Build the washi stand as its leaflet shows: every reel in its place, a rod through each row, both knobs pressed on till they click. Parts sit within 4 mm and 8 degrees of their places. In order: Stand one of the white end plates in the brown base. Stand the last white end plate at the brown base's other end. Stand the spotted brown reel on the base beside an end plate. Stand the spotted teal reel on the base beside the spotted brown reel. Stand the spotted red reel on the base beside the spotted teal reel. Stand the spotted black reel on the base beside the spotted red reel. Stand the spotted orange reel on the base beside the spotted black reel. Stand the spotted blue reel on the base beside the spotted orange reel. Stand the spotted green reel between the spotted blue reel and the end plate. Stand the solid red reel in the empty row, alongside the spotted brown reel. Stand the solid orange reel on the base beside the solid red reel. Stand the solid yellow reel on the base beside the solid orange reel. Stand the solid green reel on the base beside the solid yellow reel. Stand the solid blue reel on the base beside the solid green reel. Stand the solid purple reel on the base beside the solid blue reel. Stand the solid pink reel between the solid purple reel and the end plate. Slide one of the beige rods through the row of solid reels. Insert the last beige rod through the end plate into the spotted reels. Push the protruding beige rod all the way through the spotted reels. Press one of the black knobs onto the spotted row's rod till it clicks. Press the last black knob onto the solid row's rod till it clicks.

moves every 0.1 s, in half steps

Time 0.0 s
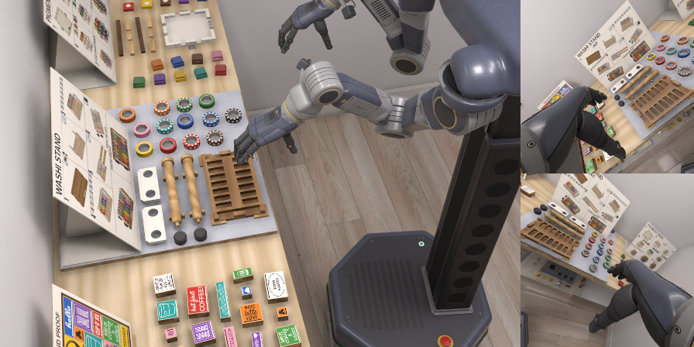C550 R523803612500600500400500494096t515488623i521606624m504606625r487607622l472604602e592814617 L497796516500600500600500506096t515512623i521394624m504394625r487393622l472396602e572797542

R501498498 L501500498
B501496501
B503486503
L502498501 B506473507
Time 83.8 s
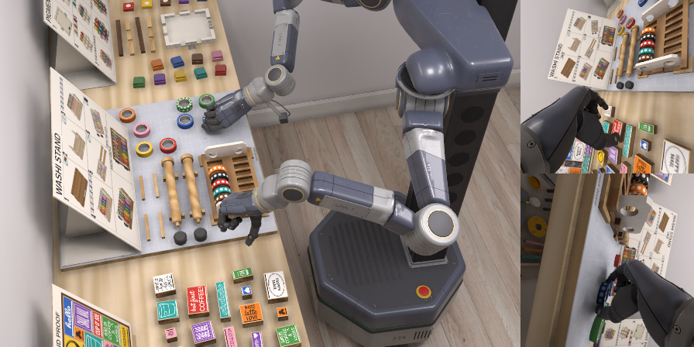C550 R458862605433560544445500416029t514516624i515575625m507544574r490540566l479539559e511806679 L479828483481594472583500445034t515487624i515420626m506456574r490460566l479461560e582802466

Rt500504500i500495500
R502496501t501504500i500495500
R502486501498502499500t501502500i500497500
R503474497494502495500t501508499i501492499m500500498r500500499l500500499
R504470490485506484500t501514498i502486497m500500497r500500497l501500497
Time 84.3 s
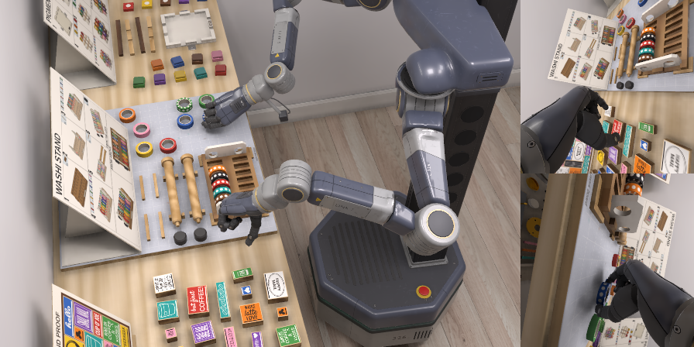C550 R458859605435562543444499417027t515516625i515574626m507544574r490540566l479539559e511805680 L479828483481594472583500445034t515487624i515420626m506456574r490460566l479461560e582802466

R507472482477512475500t501516497i502484496m500500497
R507476477474514469500t501518497i502483496m500500497r500500497e491488492
R508482472474516466500m500500497r500500497l501500498
R508486472471518467500m500500497l500500498
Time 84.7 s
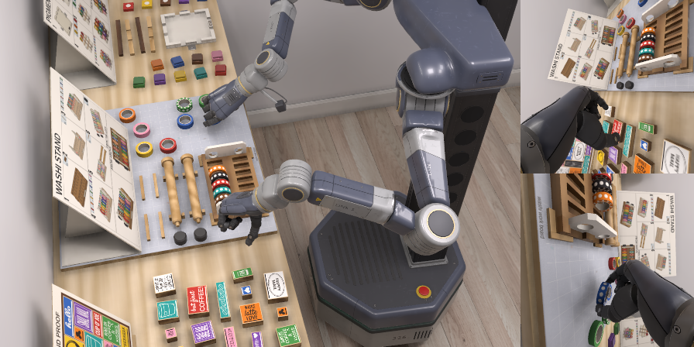C550 R460855599455582535435498424026t515517624i515572625m507544569r490540562l479539556e510803679 L480828483481594472583500445034t515487624i515420626m506456574r490460566l479461560e582801466

R508490472468518467500m500500497r500500497l500500498
R508492475462520464500m500500497r500500497l500500498
R508494478456520462500
R506496481448518463500m500500497r500501498l500501498e528530516
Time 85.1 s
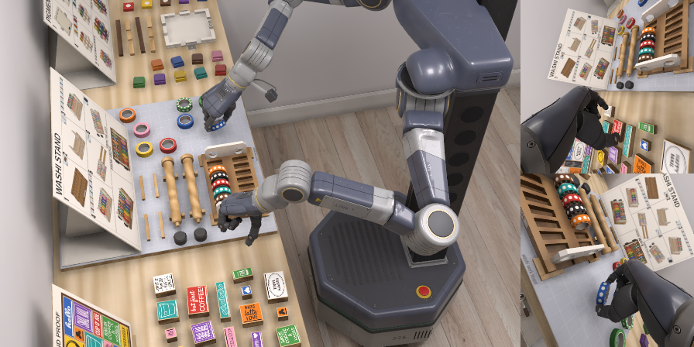C550 R462854592484598514424497435026t515517624i515572625m507544566r491540558l479539553e512807679 L480828483481594472583500445034t515487624i515420626m506456574r490460566l479461560e582801466

R506498481442518463500
R507502482439518460500
R507506482438518459500m500501499r499501499l500501499
R507508482443516461500
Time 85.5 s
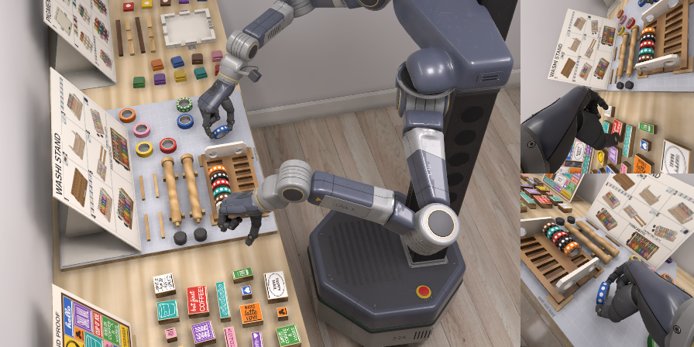C550 R465854586513594469414495449026t515517624i515572625m507544564r490541557l479541552e522818682 L480828483481594472583500445034t515487624i515420626m506456574r490460566l479461560e582801466

R507512485454512468500e534542495
R505516491472508478500t501518497r500502499l500501499
R504516495486504488500
R504510498494502495500
